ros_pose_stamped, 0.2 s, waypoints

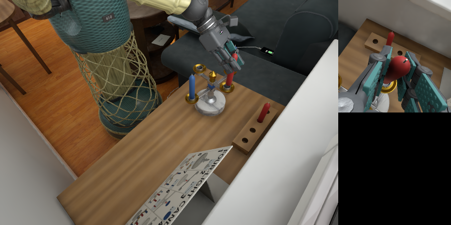R 821 155 288, 63 23 -75, 34 -94 0, 20. Base. Camera 1131 -318 752, -51 32 -80, 62 78 -9
pose: {position: {x: 0.8214, y: 0.1553, z: 0.2875}, orientation: {x: -0.920, y: -0.160, z: -0.352, w: 0.061}}
gripper: {position: 0.0203}
base: {forward: 0.0000, left: 0.0000, turn_left: 0.000}

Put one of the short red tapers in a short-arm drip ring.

pose: {position: {x: 0.8193, y: 0.1552, z: 0.2841}, orientation: {x: -0.921, y: -0.162, z: -0.350, w: 0.063}}
gripper: {position: 0.0118}
base: {forward: -0.0003, left: 0.0000, turn_left: 0.000}
